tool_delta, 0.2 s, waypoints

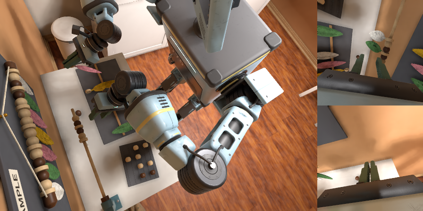R -224 701 424, -75 54 -38, -45 2 89, 5. L -87 690 220, -50 83 -25, -76 -55 -35, 36. Base. Camera 919, 17 92 36, 98 -19 0

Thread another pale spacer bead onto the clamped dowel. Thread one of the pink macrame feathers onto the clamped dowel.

R512455509500517500495 L529453509517498503500
